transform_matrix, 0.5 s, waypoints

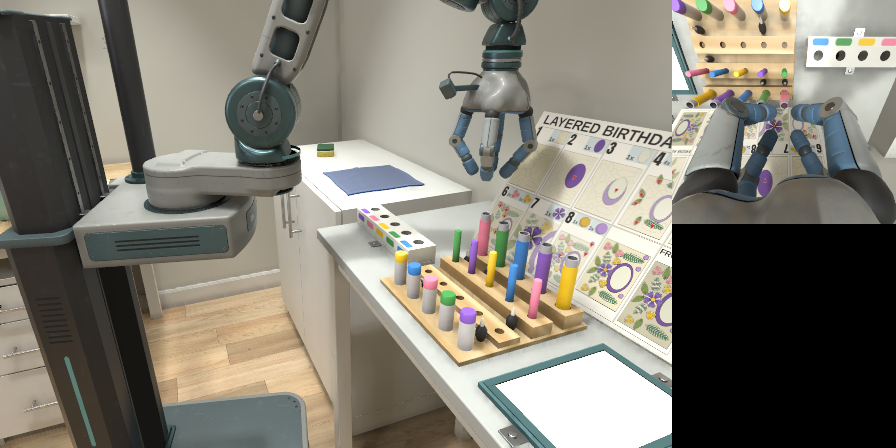R 594 -103 199, -1 -1 -100, 52 86 -1, 34, tips 0 -27 157, 26 0 157, 0 26 157, -26 0 157. Base. Camera 255 -813 406, 9 92 -38, 99 -11 -3
matrix: -0.857 0.515 -0.009 0.594 0.515 0.857 -0.005 -0.103 0.005 -0.009 -1.000 0.199; gripper: 0.034; thumb: 0.000 -0.027 0.157; index: 0.026 0.000 0.157; middle: 0.000 0.026 0.157; ring: -0.026 0.000 0.157
base: 0.000 0.000 0.000

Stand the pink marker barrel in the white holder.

matrix: -0.857 0.515 0.000 0.599 0.515 0.857 -0.003 -0.101 -0.001 -0.002 -1.000 0.137; index: 0.027 0.000 0.157; middle: 0.000 0.027 0.157; ring: -0.027 0.000 0.157
